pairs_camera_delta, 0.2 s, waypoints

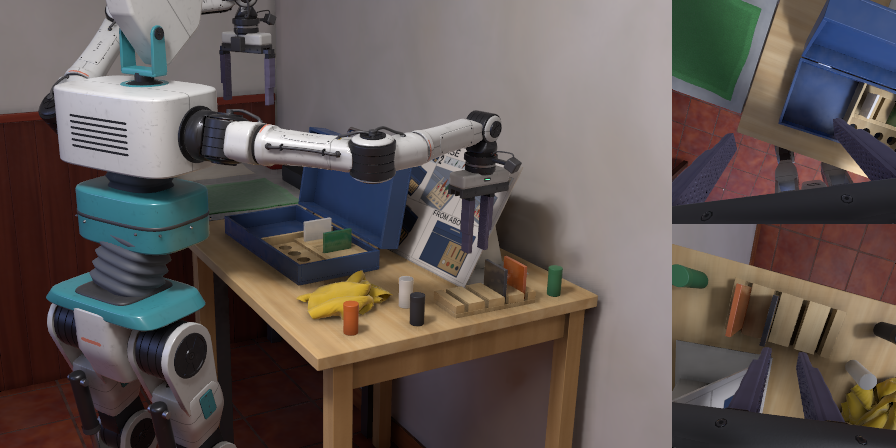R 298 45 1890, -2 95 31, -84 16 -52, 34. L -228 -328 2280, 0 95 31, 83 17 -53, 128. Base. Camera 744, 0 -95 -31

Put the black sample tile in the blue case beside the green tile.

R: position x=+36 y=+6 z=-12 rotation rx=-0.3 ry=+6.7 rz=+1.3 | L: position x=+0 y=+0 z=+0 rotation rx=+0.0 ry=+0.0 rz=+0.0 | base forward=+0 left=+0 turn_left=+0.0
